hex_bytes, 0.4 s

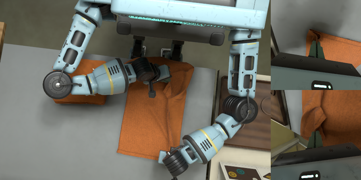R 143 1152 178, 54 84 -5, -82 52 -24, 2. L 159 1163 -151, 7 100 0, -98 7 18, 2. Base. Camera 2002, 0 99 11, 100 0 0

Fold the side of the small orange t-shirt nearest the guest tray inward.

7DA89283580780D807FFE80F813820800800800FFF800800800
